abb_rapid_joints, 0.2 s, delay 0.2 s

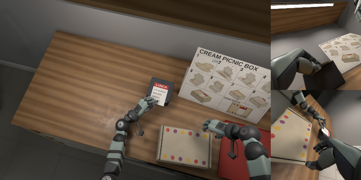R joints 115 14 32 53 9 -52 -75, 650 -132 1003, -4 -8 -100, 41 91 -8, 42, tips 13 12 105, 18 67 106, 4 67 105, -11 68 102. L joints 59 10 106 13 -32 -40 -80, 751 132 939, 64 -67 -38, -49 2 -87, 0, tips 12 -34 103, 14 -43 105, 5 -37 58, -9 -35 52. Torso joints 735. Base. Camera 395 145 1952, 36 9 -93, 25 -97 0
T_ROB_R: MoveAbsJ [114.8,13.7,32.5,52.6,9.0,-52.4,-75.0], vmax, fine, tool0;
T_ROB_R: g_MoveTo 42.1;
T_ROB_R: Set_thumb [12.6,12.0,104.6];
T_ROB_R: Set_index [17.6,66.5,105.6];
T_ROB_R: Set_middle [3.7,66.8,105.2];
T_ROB_R: Set_ring [-10.7,67.5,102.3];
T_ROB_L: MoveAbsJ [59.4,10.2,105.6,13.5,-32.3,-40.5,-80.2], vmax, fine, tool0;
T_ROB_L: g_MoveTo 0.0;
T_ROB_L: Set_thumb [12.3,-34.2,103.4];
T_ROB_L: Set_index [14.1,-42.6,105.1];
T_ROB_L: Set_middle [5.4,-36.6,57.7];
T_ROB_L: Set_ring [-8.6,-34.5,51.8];
Set_torso [735.4];
Set_base [0.0,0.0,0.0];

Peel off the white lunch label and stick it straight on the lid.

T_ROB_R: MoveAbsJ [114.7,13.7,32.5,52.6,9.0,-52.3,-75.0], vmax, fine, tool0;
T_ROB_R: g_MoveTo 42.3;
T_ROB_R: Set_thumb [12.7,11.6,104.6];
T_ROB_R: Set_index [17.5,66.7,105.6];
T_ROB_R: Set_middle [3.7,67.1,105.3];
T_ROB_R: Set_ring [-10.8,67.8,102.3];
T_ROB_L: MoveAbsJ [59.8,13.2,100.3,18.7,-35.0,-35.5,-76.2], vmax, fine, tool0;
T_ROB_L: g_MoveTo 0.1;
T_ROB_L: Set_thumb [15.1,-52.3,94.8];
T_ROB_L: Set_index [18.1,-23.5,95.7];
T_ROB_L: Set_middle [5.4,-36.6,55.1];
T_ROB_L: Set_ring [-8.6,-34.5,50.2];
Set_base [-0.1,0.0,0.0];
